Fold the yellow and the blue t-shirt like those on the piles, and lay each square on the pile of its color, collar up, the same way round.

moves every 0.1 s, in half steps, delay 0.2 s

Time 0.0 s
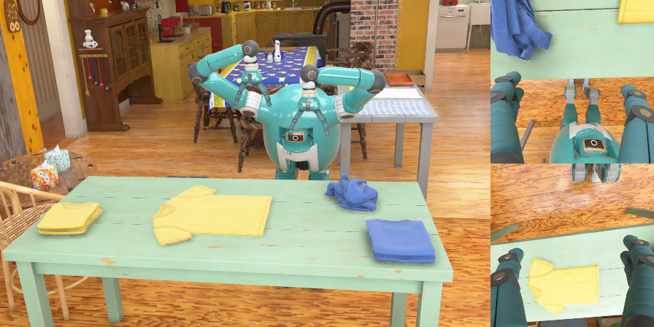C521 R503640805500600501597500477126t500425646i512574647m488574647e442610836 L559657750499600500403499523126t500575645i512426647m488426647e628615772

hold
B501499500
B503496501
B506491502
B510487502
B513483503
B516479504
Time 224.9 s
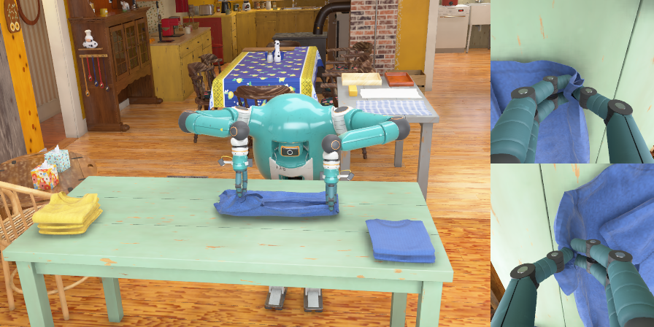C521 R488696688497598481515519597000t500493643i512506644m488507644e438643751 L571710681497597476485476404000t500506643i512493644m488493644e641651724

R507494537496500501500 L501498512490500503500
R507500537496500501500 L501500512491500501500
R507504537496500501500 L503502510491500501500
R505508538497500500500 L504502512491500501500
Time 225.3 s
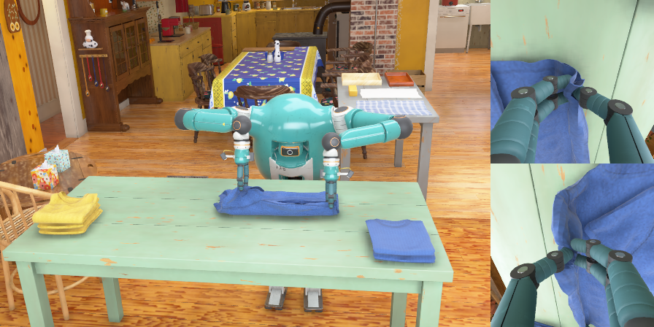C521 R490694696496597477515524596000t500493643i512506644m488507644e434642755 L571709683495595469486468406000t500506643i512493644m488493644e644650726

R505510538497498500500e487492516 L504502512491500501500
R507512537 L501504512491500501500
R507512537497500500500 L501506512491500501500
R505516535 L503506510491500501500
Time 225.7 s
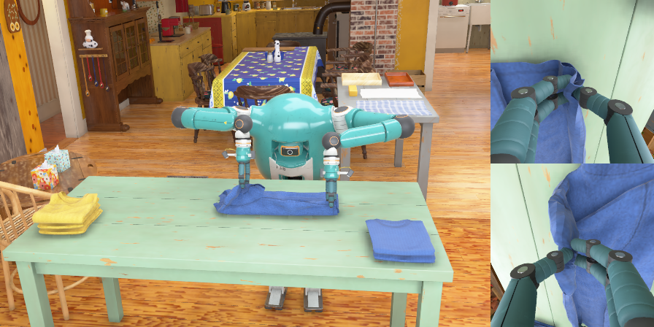C521 R491695705496596474514527595000t500493643i512506644m488507644e430641759 L572709686494592462486462409000t500506643i512493644m488493644e647650727

R505516535498500501500 L503504510490500503500
R506516533497500502500 L503504510490500503500
R505518531 L503504510491500501500
R505520528497500500500 L501504512491502501500
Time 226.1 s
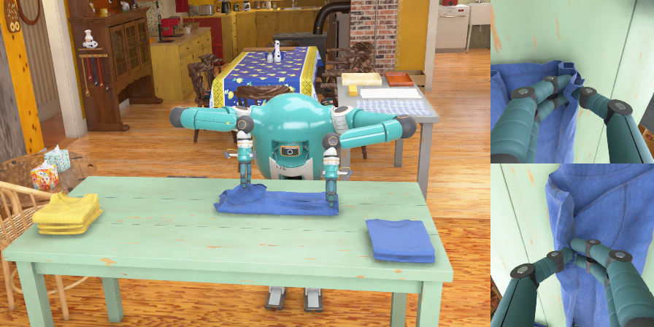C521 R492699713495596472514529595000t500493643i512506644m488507644e428641761 L572710688493589455487455412000t500506643i512493644m488493644e649651729

R503522525 L501506512491502501500
R503524525 L503508510493500500500
R503526522 L501508509493500500500
R504528519 L501508509494500502500
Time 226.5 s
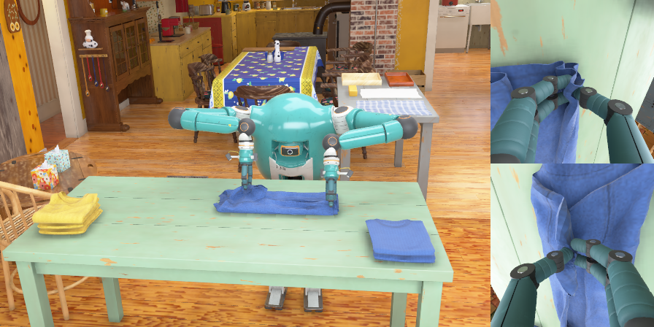C521 R493703719495595470514531594000t500493643i512506644m488507644e426643763 L572711690492586449486449415000t500506643i512493644m488493644e651652730

R503526515 L502508506496500501500
R502522513 L502508506496500501500
R503520510 L501508504496500501500
R501518509 L501506504
